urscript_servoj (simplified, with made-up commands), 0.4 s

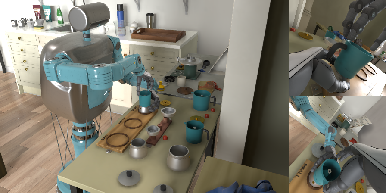R joints 109 18 -95 115 80 -50 24, 394 77 147, 0 -1 -100, 20 98 -1, 83, tips 15 -2 124, 24 95 126, 6 95 125. L joints 3 31 -12 116 90 -49 14, 396 83 40, -24 -92 -31, -97 26 0, 56, tips 15 -11 124, 24 -79 126, 7 -84 125. Torso joints 217. Base. Camera 961 -1095 740, -39 81 -44, 90 43 -2
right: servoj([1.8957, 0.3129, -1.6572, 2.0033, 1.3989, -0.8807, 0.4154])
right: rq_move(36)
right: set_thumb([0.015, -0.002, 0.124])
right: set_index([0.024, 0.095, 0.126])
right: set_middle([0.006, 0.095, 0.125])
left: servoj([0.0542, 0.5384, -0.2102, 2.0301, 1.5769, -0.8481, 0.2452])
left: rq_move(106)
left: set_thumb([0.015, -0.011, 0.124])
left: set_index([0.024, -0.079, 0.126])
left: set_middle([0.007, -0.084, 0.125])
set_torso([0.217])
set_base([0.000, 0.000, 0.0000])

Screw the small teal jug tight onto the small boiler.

right: servoj([1.7518, 0.2216, -1.5124, 1.6737, 1.9380, -1.1073, -0.6944])
right: rq_move(35)
right: set_index([0.024, 0.096, 0.125])
right: set_middle([0.006, 0.096, 0.125])
left: servoj([0.0528, 0.5373, -0.2098, 2.0286, 1.5776, -0.8479, 0.2408])
left: rq_move(144)
left: set_thumb([0.017, -0.053, 0.113])
left: set_index([0.022, -0.057, 0.121])
left: set_middle([0.005, -0.062, 0.120])
